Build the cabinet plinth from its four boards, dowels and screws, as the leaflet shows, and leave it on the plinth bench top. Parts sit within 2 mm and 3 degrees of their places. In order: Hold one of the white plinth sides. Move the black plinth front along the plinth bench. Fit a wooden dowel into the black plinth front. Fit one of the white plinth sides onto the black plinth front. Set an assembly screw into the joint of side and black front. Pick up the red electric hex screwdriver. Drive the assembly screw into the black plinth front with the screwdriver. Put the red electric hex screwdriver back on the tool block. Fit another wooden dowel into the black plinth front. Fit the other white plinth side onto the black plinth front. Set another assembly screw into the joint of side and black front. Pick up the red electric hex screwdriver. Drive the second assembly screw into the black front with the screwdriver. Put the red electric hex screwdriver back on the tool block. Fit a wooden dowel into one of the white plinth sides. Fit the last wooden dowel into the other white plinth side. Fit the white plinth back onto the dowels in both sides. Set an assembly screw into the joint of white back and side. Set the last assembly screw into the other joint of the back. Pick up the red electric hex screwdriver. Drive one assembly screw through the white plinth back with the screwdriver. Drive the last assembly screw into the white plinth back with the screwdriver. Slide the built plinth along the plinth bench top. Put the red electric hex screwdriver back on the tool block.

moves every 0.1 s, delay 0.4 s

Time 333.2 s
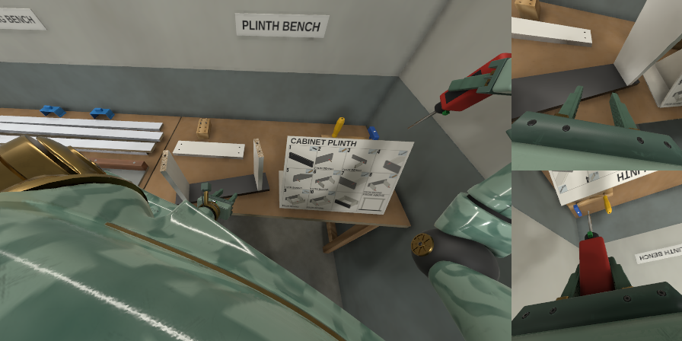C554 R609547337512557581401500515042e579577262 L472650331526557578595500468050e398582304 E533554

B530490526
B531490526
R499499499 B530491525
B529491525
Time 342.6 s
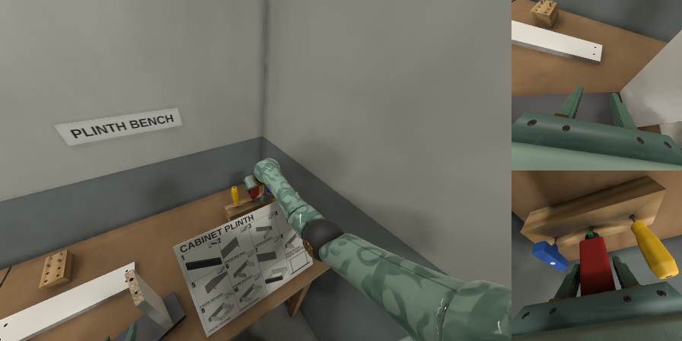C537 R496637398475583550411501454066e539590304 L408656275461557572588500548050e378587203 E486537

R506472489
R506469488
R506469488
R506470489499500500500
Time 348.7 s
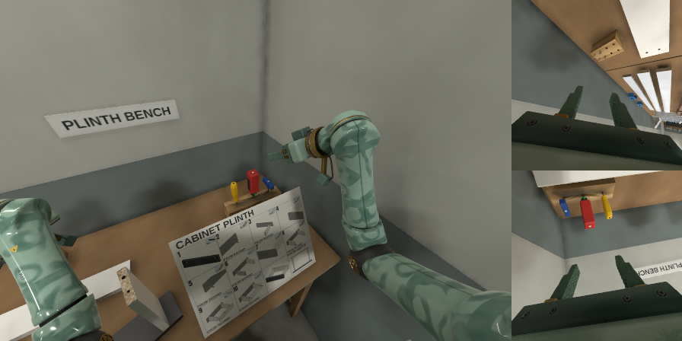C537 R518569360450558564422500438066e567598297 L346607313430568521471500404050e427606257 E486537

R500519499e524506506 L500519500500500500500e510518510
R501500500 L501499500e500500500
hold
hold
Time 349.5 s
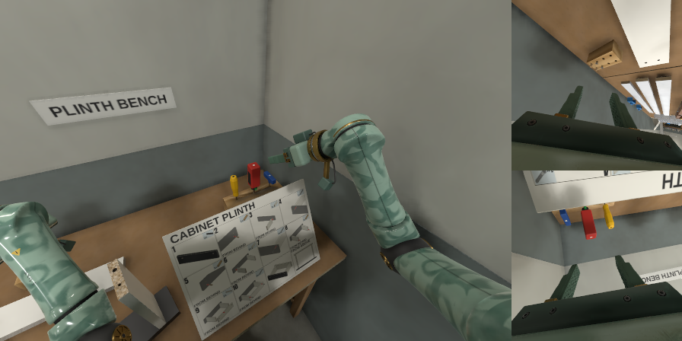C537 R518569358449558564422500438066e583594298 L347607311430568521472500404050e434607260 E486537

E531497
E563494
E596490
E622487
E638486
E642486
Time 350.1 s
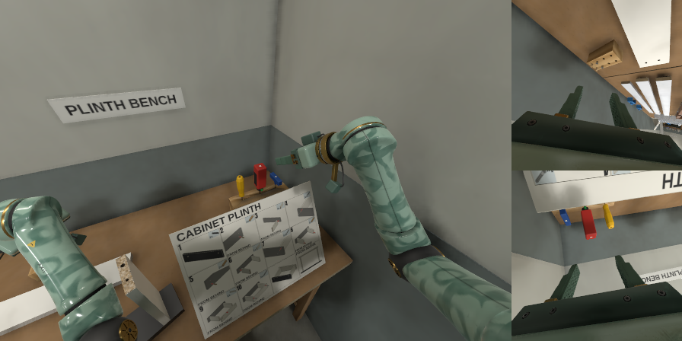C537 R527569356454558567418500443066e588594292 L354607321432568525465500406050e436607265 E490537

E632486
E610488
E578492
hold
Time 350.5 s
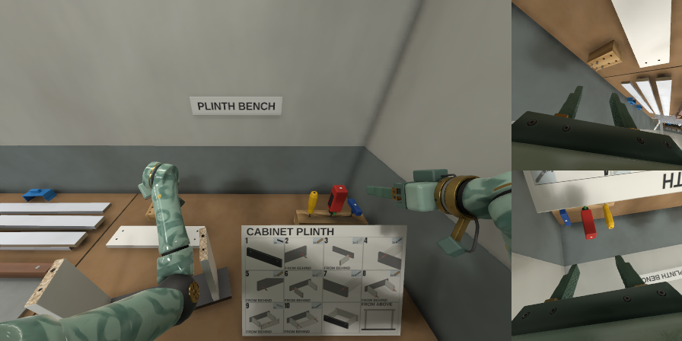C534 R587570326493558582400500492066e608595239 L419608381453568556423500436050e463608291 E520534

hold
hold
hold
hold
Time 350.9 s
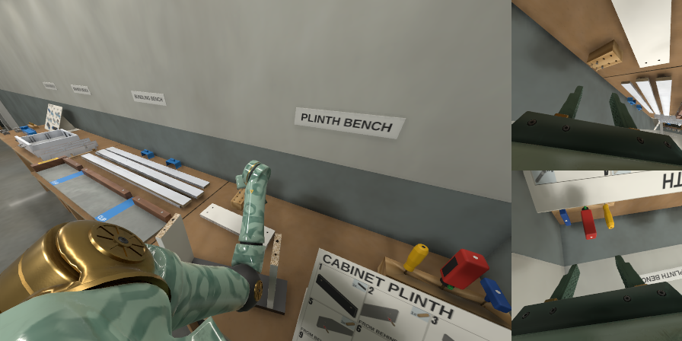C531 R622571275531558575408500538066e601596189 L498609401484568571402500479050e495609301 E548531

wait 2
L501507510
L502515522500500500489
L503520530
L504523534500500500490
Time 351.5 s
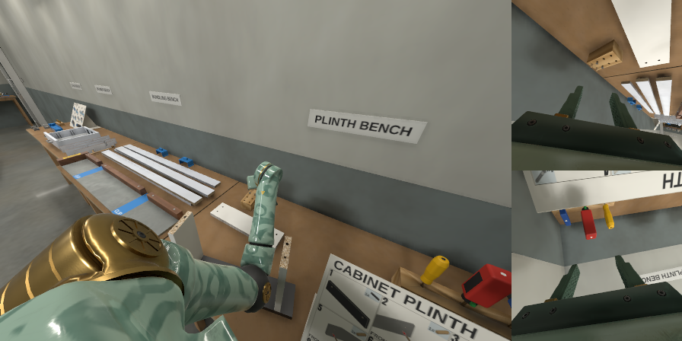C531 R623571272533558575409500540066e600596186 L502609401486568572402500481050e497609301 E549531

L504524535
L503524536501500500491
L504523536
L504523535
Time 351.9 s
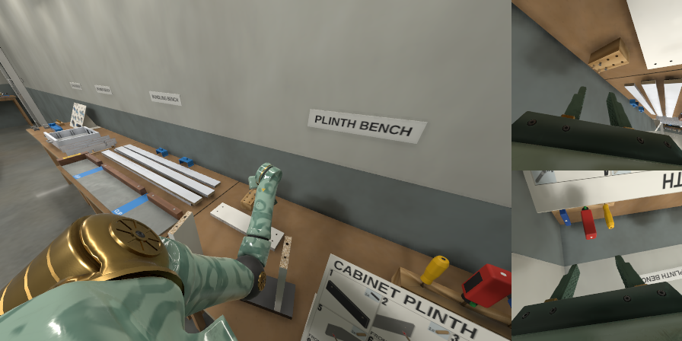C531 R623571272533558575409500540066e600596186 L503618413485569571402499480028e493607309 E549531

L504520531
L502516525500501499500
L501509513
L500503504
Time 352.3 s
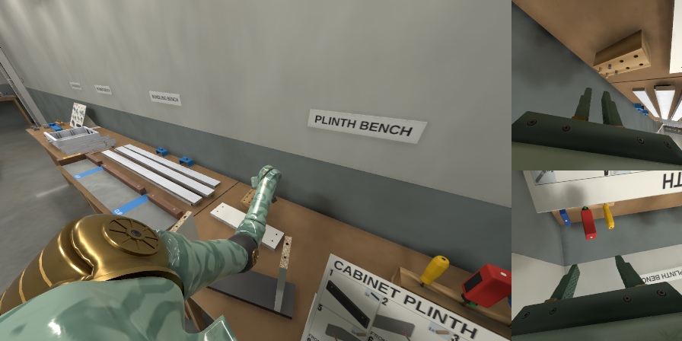C531 R623571272533558575409500540066e600596186 L504627427484568571402499480019e490603318 E549531

hold
L500499500
L499500500
L494507503500500501500
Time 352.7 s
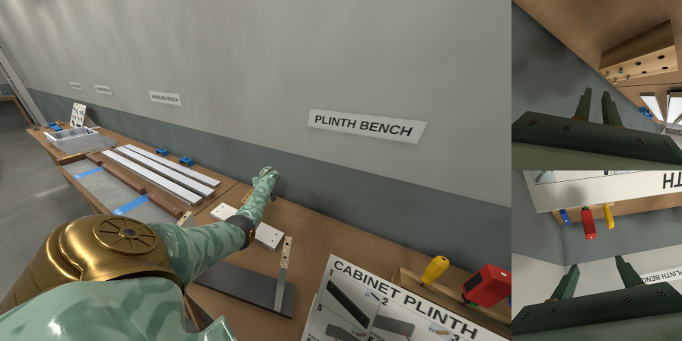C531 R623571272533558575409500540066e600596186 L505633436485569571402500480019e488594328 E549531

L489514507
L488515507499500501500
L491515505499500501500
L495512503
L498509501
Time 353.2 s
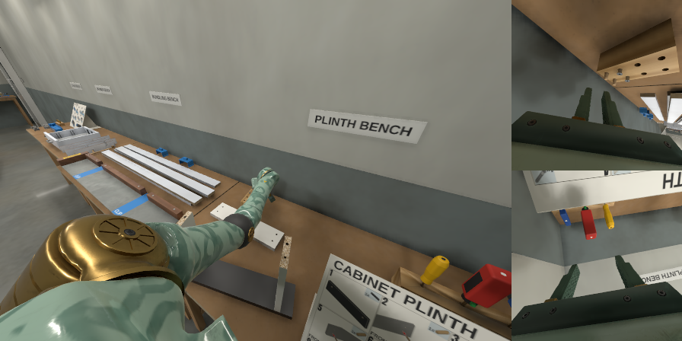C531 R623571272533558575409500540066e600596186 L503636437485568571402499480019e487594329 E549531

L499507500
L500506499
L500504499
hold
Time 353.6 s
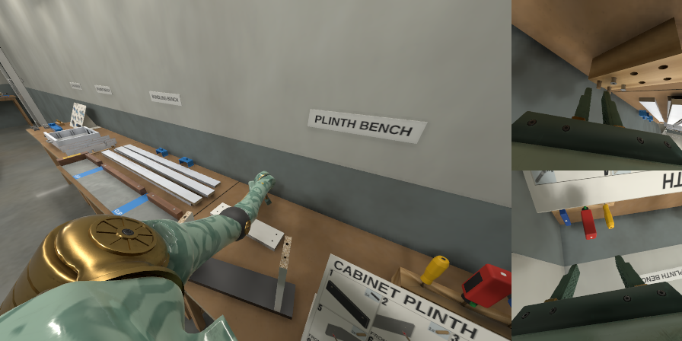C531 R623571272533558575409500540066e600596186 L499642439484569571402498480019e485591332 E549531

hold
hold
hold
L501499499
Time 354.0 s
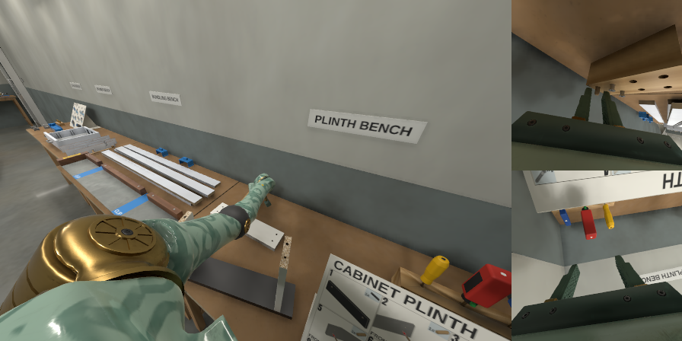C531 R623571272533558575409500540066e600596186 L499644439484569571402498480019e484590333 E549531

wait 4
L499499501
hold
hold
hold
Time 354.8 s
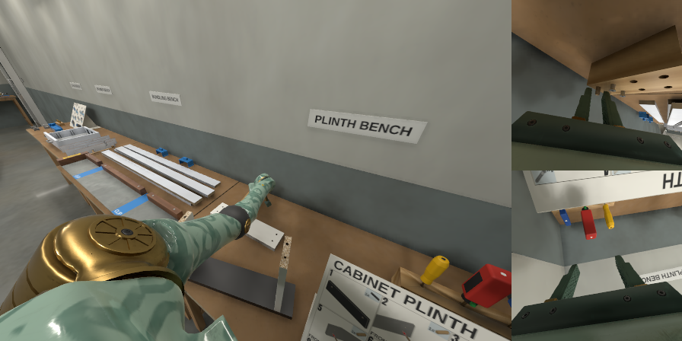C531 R623571272533558575409500540066e600596186 L500644439484569571402498480019e485590333 E549531

L500499499500500500480
hold
hold
hold
L500496500
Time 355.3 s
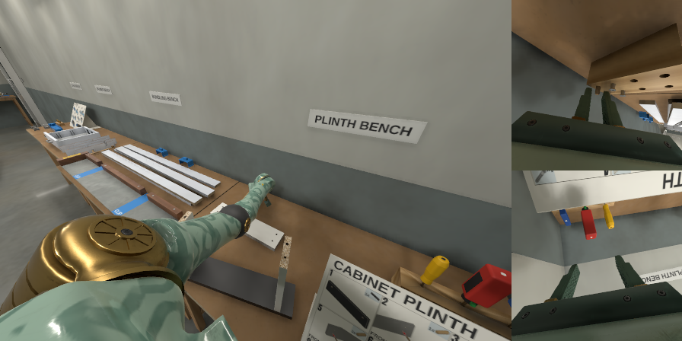C531 R623571272533558575409500540066e600596186 L499644439484569571402498480014e485590333 E549531

L500491500
L500486500
L499485499
L499485499
L500485500
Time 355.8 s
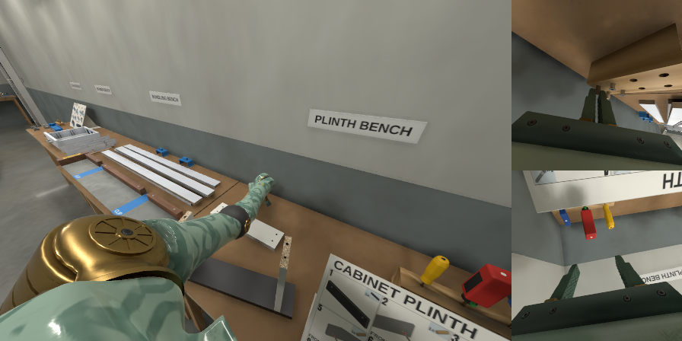C531 R623571272533558575409500540066e600596186 L499643439484569571402498480006e485590333 E549531

L500488500
hold
hold
hold
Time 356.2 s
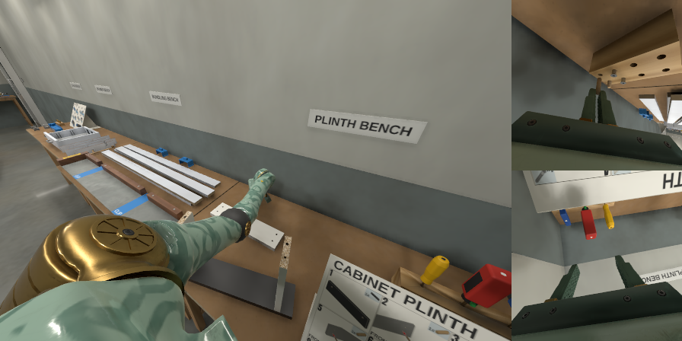C531 R623571272533558575409500540066e600596186 L499637439484569571402498480006e485592332 E549531

L500499500
Re497503505
Re489510516
Re483515525
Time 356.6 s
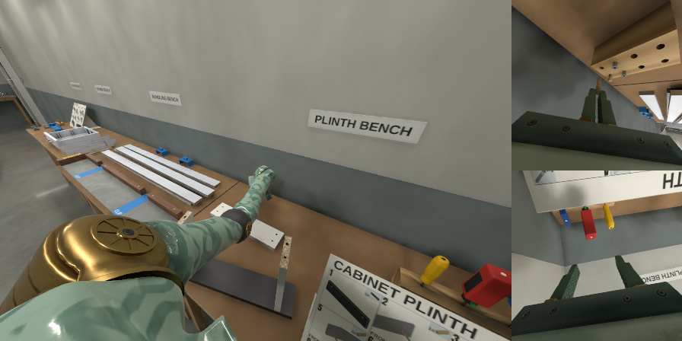C531 R623571272533558575409500540066e600596186 L500635439484569571402498480006e485592331 E549531

Re480515529
Re479512530
R500500499e483508524
Re491504512
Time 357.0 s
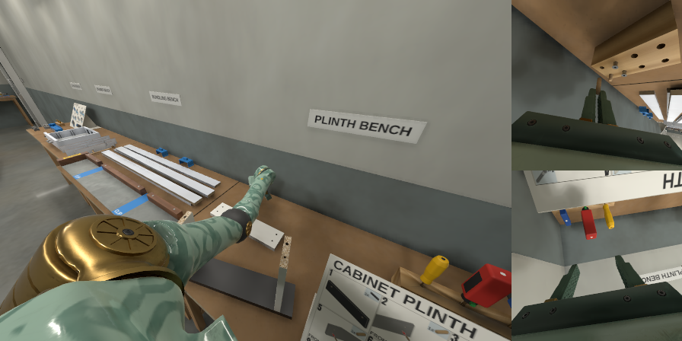C531 R623571272533558575408500540066e595600192 L500634439484569571402498480006e485592332 E549531

hold
hold
hold
R497500514 L499484499
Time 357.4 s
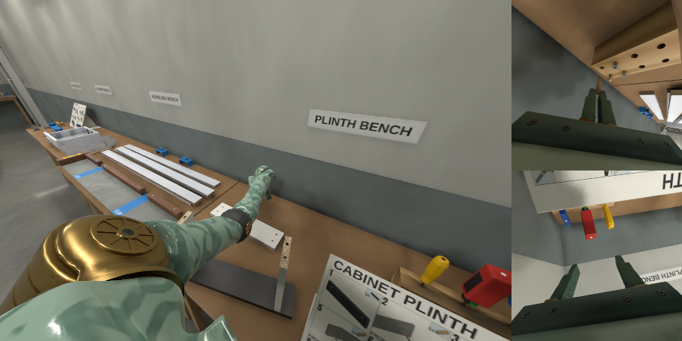C531 R623571272533557575408500540066e589604202 L500635439484569571402498480006e486592331 E549531

R494500528 L498467499
R493499534 L498456499
R493498532 L498450499
R495499518 L498447498
R498499505 L498446497e509486506
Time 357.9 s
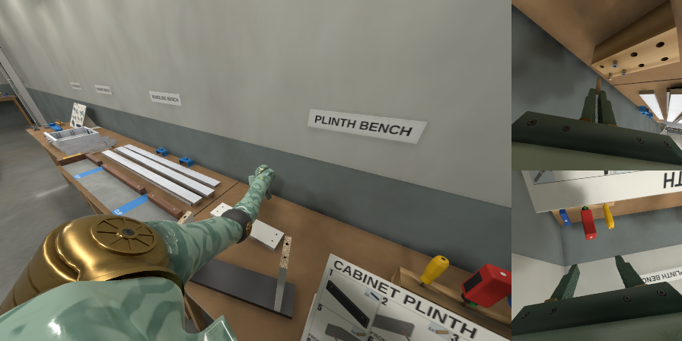C531 R622571274533558575408500540066e588604204 L500632439484569571402498480006e486592331 E549531

L498446497
L497447497
L496448496500500501500
L494450493
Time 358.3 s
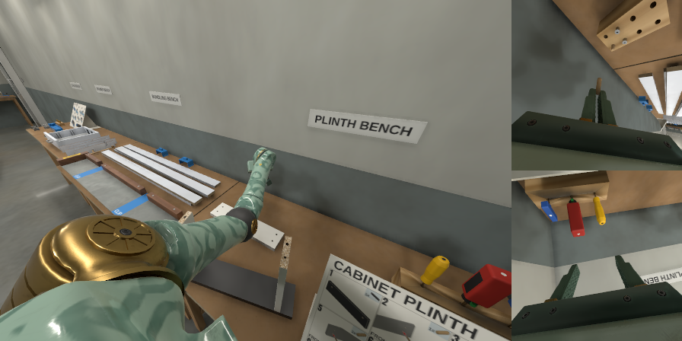C531 R620571287533558575409500540066e587601211 L499608438485569571402498480006e491588332 E549531

L489464484
L484483477500499500500
L486514480
L491539487
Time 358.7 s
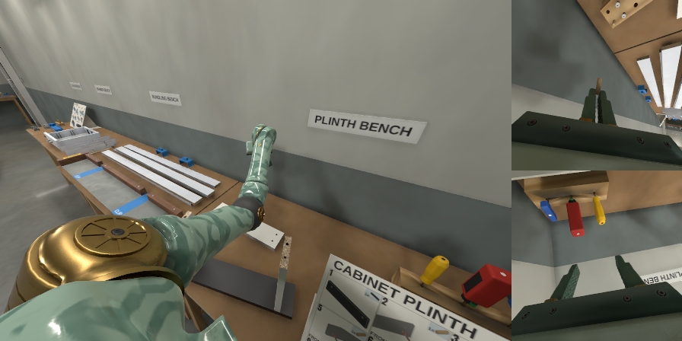C531 R620571287533558575409500540066e586602212 L498588437484569571402498481006e495582334 E549531

L494552493
L496553496
L498552497e481528486
L499551497
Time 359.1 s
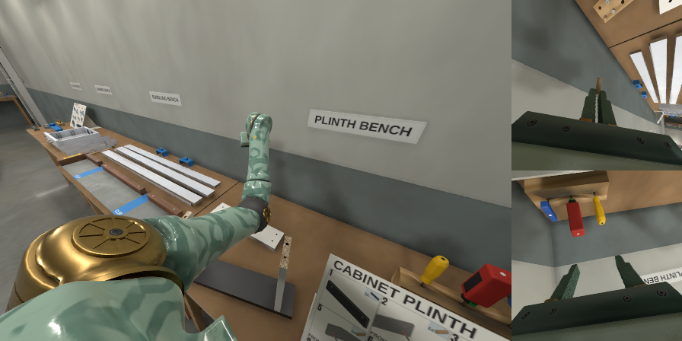C531 R620571287533557575409500540066e586602212 L493583429484569571402498480006e497588329 E549531

L499546498
L499537498
L499521498
L500506499
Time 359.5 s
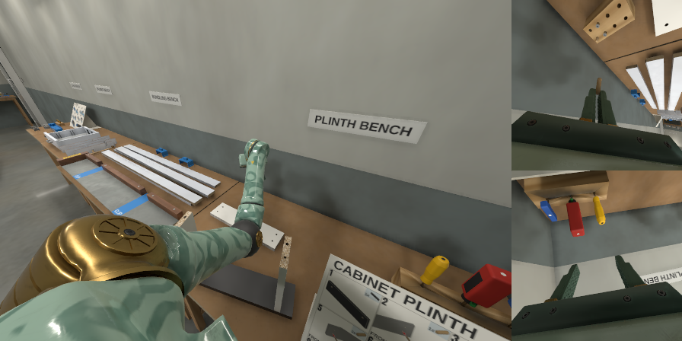C531 R620571287533557575409500540066e587601212 L491606427483569571402497480006e489600322 E549531

hold
hold
hold
R500494500e507492492 L499494500e504493498
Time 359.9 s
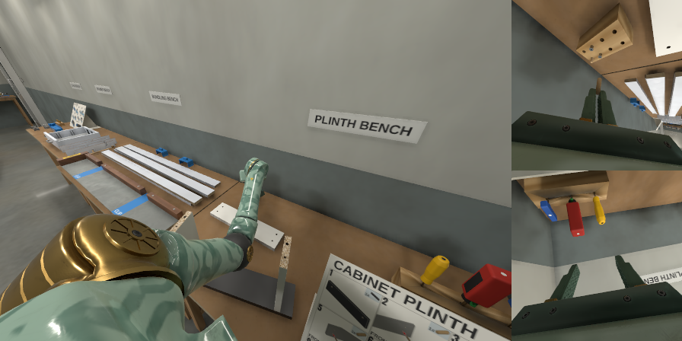C531 R620571287533557575409500540066e587601212 L491619426484569571402497480006e486603320 E549531

R499485499e517478480 L499485500e509483497
R499477498e523467474 L500477499e512474496
R499474498e524461475 L499474498e512472496
R499475499e520461478 L499474499e510472497
R499478500e514465481 L500479500e506474497
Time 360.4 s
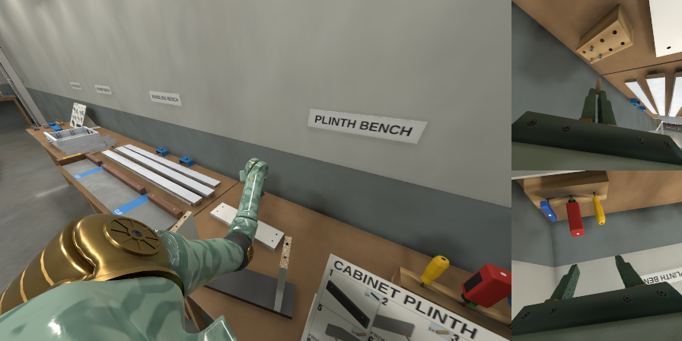C531 R620571287533558575409500540066e588601210 L491619427484569571402498480006e487603319 E549531

R500480500e512466482 L500480500e505474498
R500481500e512465481 L499482499e505475497
R500487500e509468481 L500487499e504477496
Re508478484 L500495500e504486497
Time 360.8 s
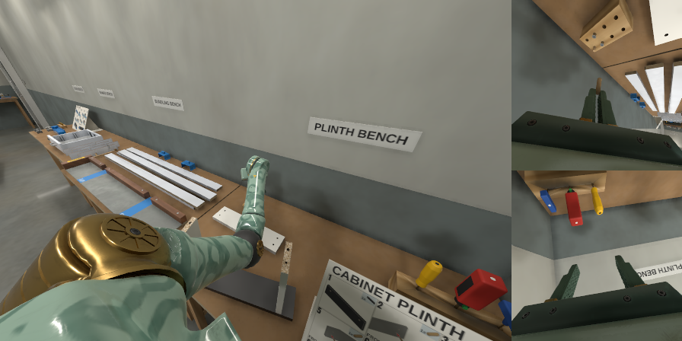C531 R622569288534558575409500541066e599593202 L493617428484569571402498480006e494600320 E549531

hold
hold
hold
hold
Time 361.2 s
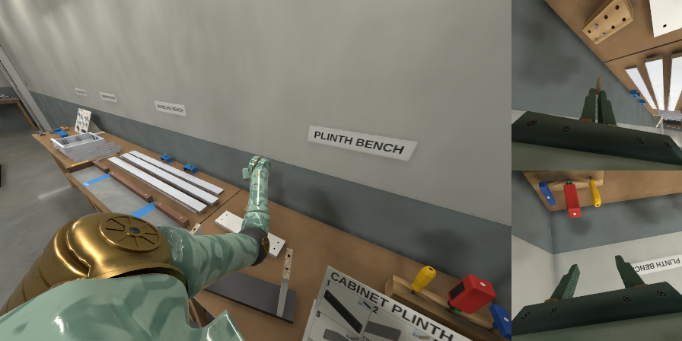C531 R623571290534558575409500541066e606588196 L495619430484569571402498480006e497598320 E549531

L492496488500505500500
L482493476500511500500
L476491468500515501500
L473491464500517501500
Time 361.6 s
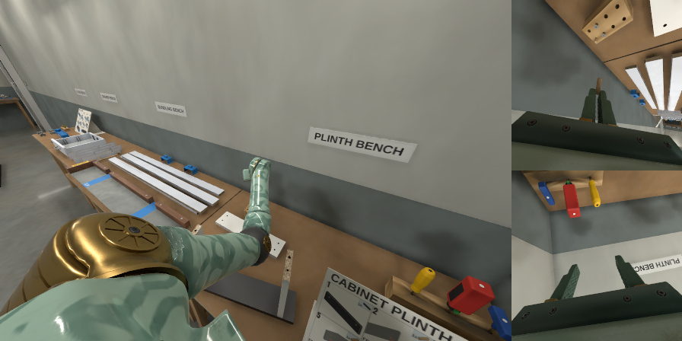C531 R623571290533558575409500541066e607586193 L495620430484569571402498480006e498597320 E549531

L471491462500518500500
L471490461500518500500
L471490461500518501500
L472491461500518501500
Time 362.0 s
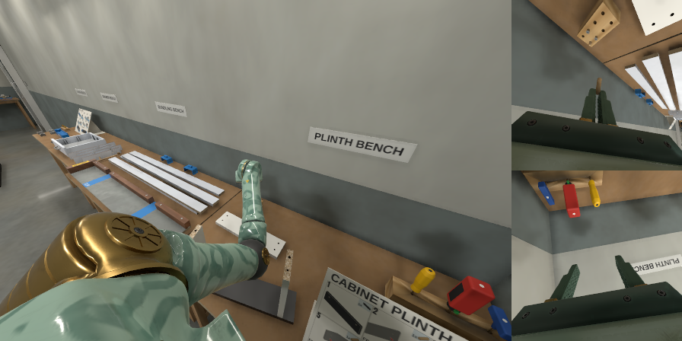C531 R623571290533558575409500540066e607586193 L489617421494569572400498494006e497604313 E549531

L472491461500518500500
L472490461499518500500
L475491463499518500500
L477492465499516500500
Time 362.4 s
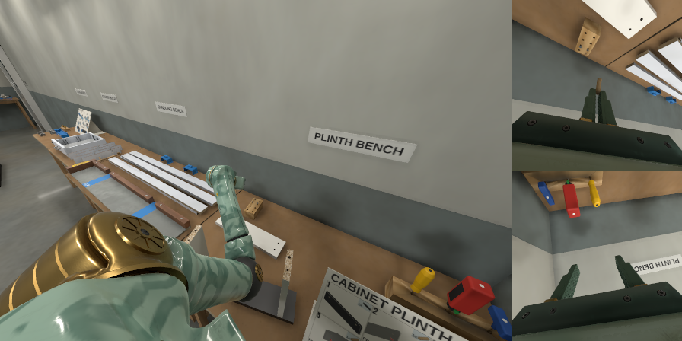C531 R623571290533558575409500540066e607586193 L476613405514569571402498521006e493610306 E549531

L481493470499513500500e492494516
L483494475500511500500e460516496
L481494474500512501500e419534473
L480494468500514500500e398532460
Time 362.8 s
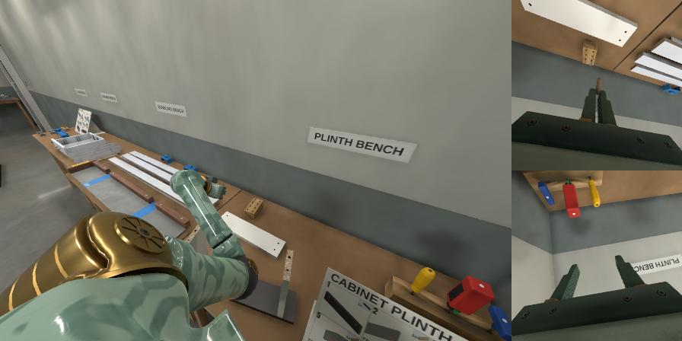C531 R623571290533558575409500540066e607586193 L465609388533568565412498547006e490610308 E549531

L478493461500517499500e395516454
L478491457500519499500e404499452
L484491454500519499500e421488451
L494493453500518499500e440484452
